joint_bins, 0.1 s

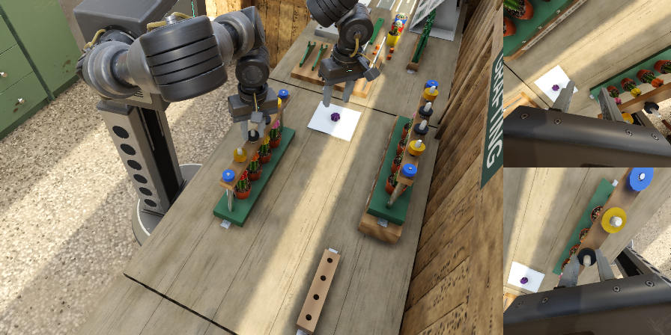R joints 125 29 -112 135 -66 19 69, 391 -193 203, 0 0 -100, -82 -57 0, 31. L joints 121 -17 -125 58 -67 48 -69, 577 -47 242, 0 0 -100, -82 -58 0, 46. Torso joints 711. Camera 569 -797 847, -18 60 -78, 96 29 0

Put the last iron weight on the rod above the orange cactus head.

127 128 128 128 128 127 128 1 128 128 128 128 128 128 128 107 128
